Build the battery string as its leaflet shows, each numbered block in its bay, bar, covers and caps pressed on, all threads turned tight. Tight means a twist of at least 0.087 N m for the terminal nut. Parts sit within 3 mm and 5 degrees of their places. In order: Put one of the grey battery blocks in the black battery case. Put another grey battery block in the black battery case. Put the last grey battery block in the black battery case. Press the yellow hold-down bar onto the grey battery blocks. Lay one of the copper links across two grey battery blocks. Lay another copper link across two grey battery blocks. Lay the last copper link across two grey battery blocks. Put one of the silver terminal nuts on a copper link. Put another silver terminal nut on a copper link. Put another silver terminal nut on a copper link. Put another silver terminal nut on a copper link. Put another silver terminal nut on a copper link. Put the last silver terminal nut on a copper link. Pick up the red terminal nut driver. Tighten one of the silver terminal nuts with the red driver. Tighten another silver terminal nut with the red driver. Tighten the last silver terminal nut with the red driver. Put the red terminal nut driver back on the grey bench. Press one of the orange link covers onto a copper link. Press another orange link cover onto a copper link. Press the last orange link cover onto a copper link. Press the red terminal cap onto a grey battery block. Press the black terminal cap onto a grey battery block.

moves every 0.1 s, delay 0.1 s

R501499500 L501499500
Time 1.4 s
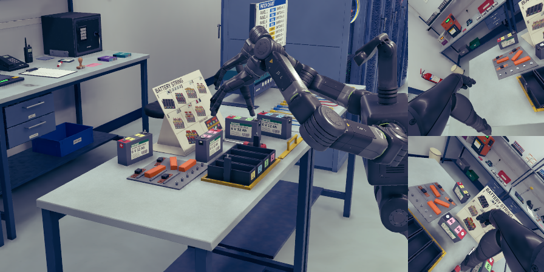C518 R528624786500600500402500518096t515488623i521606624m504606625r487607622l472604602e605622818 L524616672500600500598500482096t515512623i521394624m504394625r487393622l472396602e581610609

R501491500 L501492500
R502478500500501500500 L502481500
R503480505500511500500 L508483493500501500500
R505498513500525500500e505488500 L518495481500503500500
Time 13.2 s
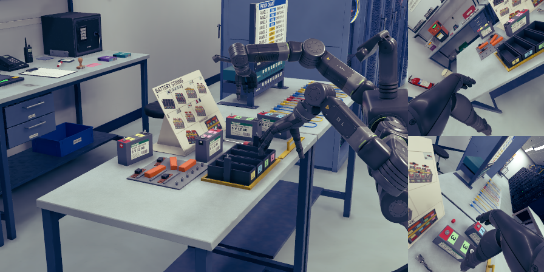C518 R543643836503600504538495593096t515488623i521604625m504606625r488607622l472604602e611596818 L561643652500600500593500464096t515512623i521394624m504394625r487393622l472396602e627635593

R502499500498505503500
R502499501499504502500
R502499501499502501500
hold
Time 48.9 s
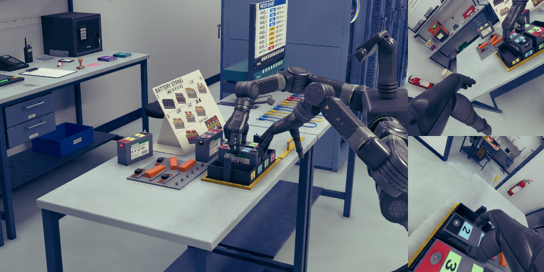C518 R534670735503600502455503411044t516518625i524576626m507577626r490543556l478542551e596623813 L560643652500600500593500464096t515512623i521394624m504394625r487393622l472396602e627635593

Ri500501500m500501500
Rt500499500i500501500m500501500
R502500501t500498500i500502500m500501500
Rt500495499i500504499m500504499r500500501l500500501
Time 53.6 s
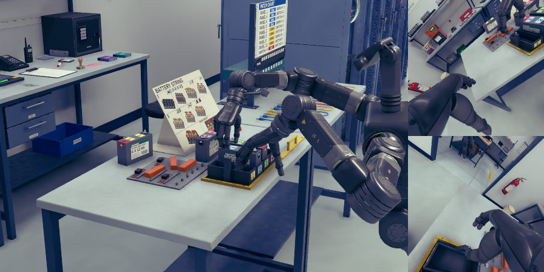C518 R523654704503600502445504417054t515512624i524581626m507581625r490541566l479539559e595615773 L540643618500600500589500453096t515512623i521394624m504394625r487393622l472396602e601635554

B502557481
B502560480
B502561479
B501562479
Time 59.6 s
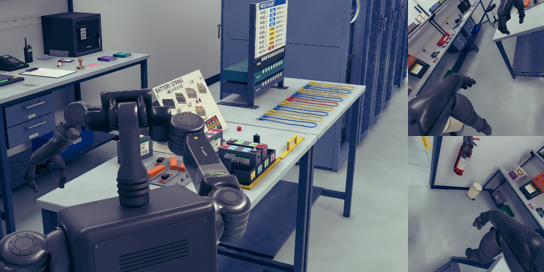C518 R390654614504600500402504479054t515512624i524581626m507581625r490541566l479539559e489615612 L341643541500600500530500405096t515512623i521394624m504394625r487393622l472396602e341635450

B544556464
B544557463
B545558462
B546559461
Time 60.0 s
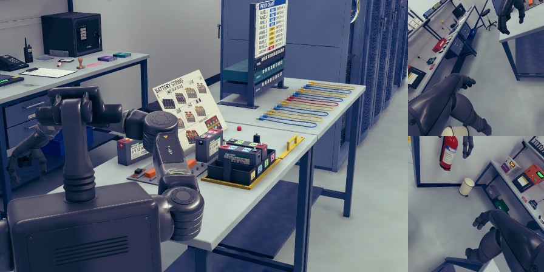C518 R373654628504600499401504490054t515512624i524581626m507581625r490541566l479539559e471615614 L317643561500600500520500402096t515512623i521394624m504394625r487393622l472396602e307635470

B547560461
B547561460
B547561460
B549562459
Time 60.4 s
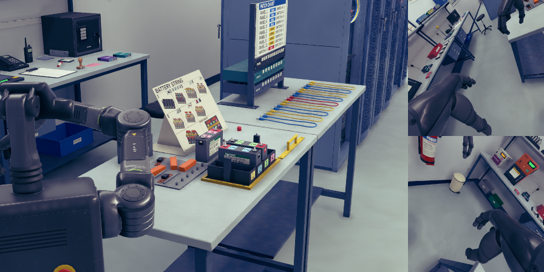C518 R356654645504600499400504502054t515512624i524581626m507581625r490541566l479539559e453615620 L293643584500600500508500400096t515512623i521394624m504394625r487393622l472396602e273635495

B549562460
B547561461
B548562460
B548561460
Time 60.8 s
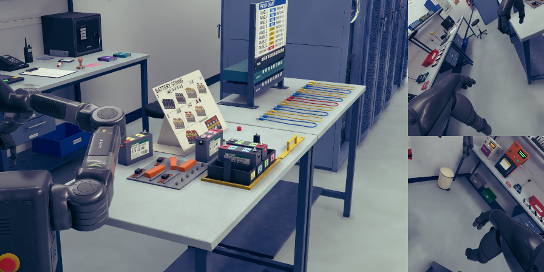C518 R341654664504600498401504514054t515512624i524581626m507581625r490541566l479539559e435615627 L271643611500600500496500400096t515512623i521394624m504394625r487393622l472396602e241635525

B547560461
B546559461
B546560460
B546559461
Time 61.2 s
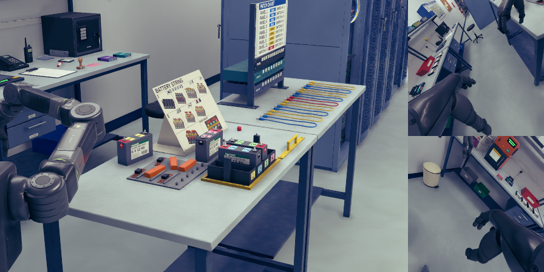C518 R329654684503600498403504525054t515512624i524581626m507581625r490541566l479539559e418615637 L253643640500600500485500401096t515512623i521394624m504394625r487393622l472396602e213635558

B544557463
B543556464
B543556464
B542554465
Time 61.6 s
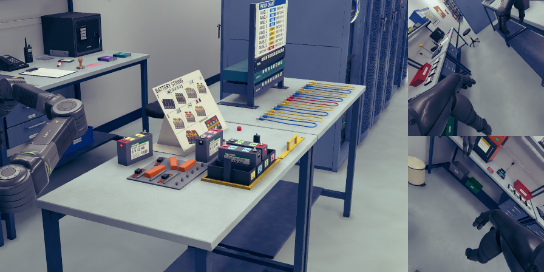C518 R320654704503600497407504536054t515512624i524581626m507581625r490541566l479539559e402615647 L240643669500600500474500403096t515512623i521394624m504394625r487393622l472396602e190635592

B540552467
B539551467
B537549468
B535545470
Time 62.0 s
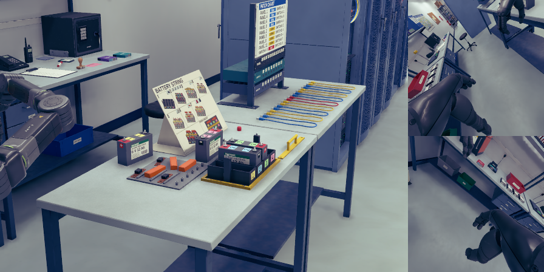C518 R313654723503600497411504545054t515512624i524581626m507581625r490541566l479539559e390615659 L230643696500600500464500407096t515512623i521394624m504394625r487393622l472396602e173635625

B534544471
B532541473
B530540475
B528537477
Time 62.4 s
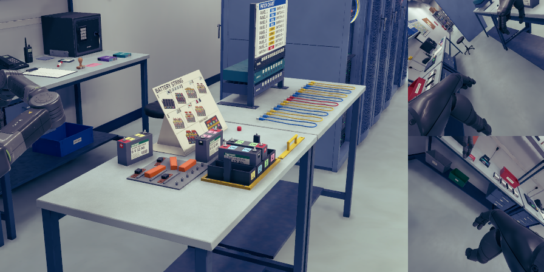C518 R310654739503600497415504552054t515512624i524581626m507581625r490541566l479539559e380615669 L225643719500600500457500410096t515512623i521394624m504394625r487393622l472396602e161635654

B526535478
B523531480
B521528482
B519525483
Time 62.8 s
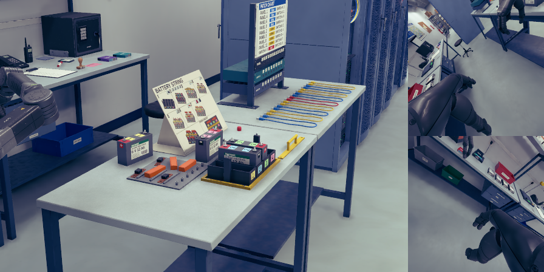C518 R307654752503600497418504557054t515512624i524581626m507581625r490541566l479539559e373615678 L221643738500600500451500413096t515512623i521394624m504394625r487393622l472396602e154635677

B517523485
B515520487
B512517490
B510514491
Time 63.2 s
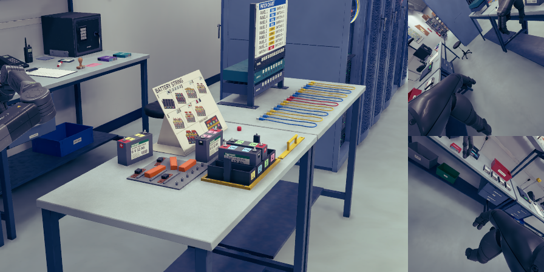C518 R307654760502600497421504561054t515512624i524581626m507581625r490541566l479539559e369615684 L220643750500600500447500415096t515512623i521394624m504394625r487393622l472396602e150635693

B507510493
B505507495
B503504498
hold
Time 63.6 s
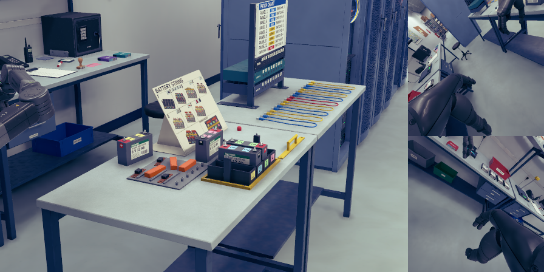C518 R306654764502600497422504562054t515512624i524581626m507581625r490541566l479539559e367615687 L219643755500600500446500416096t515512623i521394624m504394625r487393622l472396602e148635701

hold
hold
B501501499
B505503496
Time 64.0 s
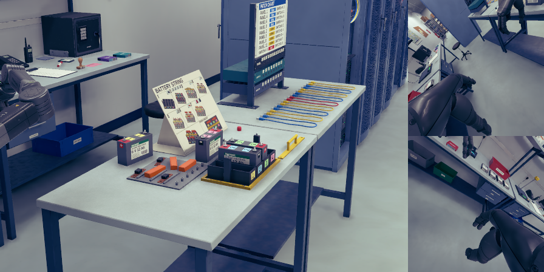C518 R306654764502600497422504562054t515512624i524581626m507581625r490541566l479539559e367615687 L219643755500600500446500416096t515512623i521394624m504394625r487393622l472396602e148635701

B511505491
B517508487
B522512482
B529515477
